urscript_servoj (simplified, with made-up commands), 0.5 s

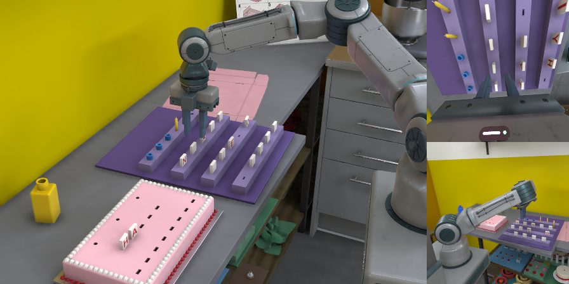R joints -121 -70 -104 87 -69 78 119, 606 -186 101, 0 1 -100, -99 11 0, 30. Torso joints 463. Base. Camera 218 1014 804, 24 -83 -50, -96 -27 0
servoj([-2.1051, -1.2248, -1.8102, 1.5247, -1.1998, 1.3622, 2.0846])
rq_move(186)
set_torso([0.463])
set_base([0.000, 0.000, 0.0000])

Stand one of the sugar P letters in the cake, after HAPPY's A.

servoj([-2.0281, -1.2459, -1.8812, 1.3315, -1.1703, 1.3647, 1.8035])
set_base([0.000, 0.000, 0.0001])
